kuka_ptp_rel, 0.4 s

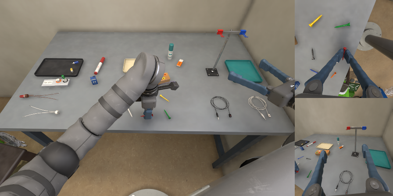R joints 129 42 121 137 60 139 122, 333 -525 219, 98 -3 -21, -2 -100 6, 124. L joints 45 -15 -62 82 155 150 -98, 407 -174 42, 0 0 -100, -94 34 0, 3. Camera 107 -38 588, 55 -25 -80, -41 -91 0

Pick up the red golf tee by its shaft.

L: PTP_REL {A1 0.46, A2 0.05, A3 -0.10, A4 0.26, A5 0.10, A6 0.60, A7 -0.09}
L: GRIP(0.2)
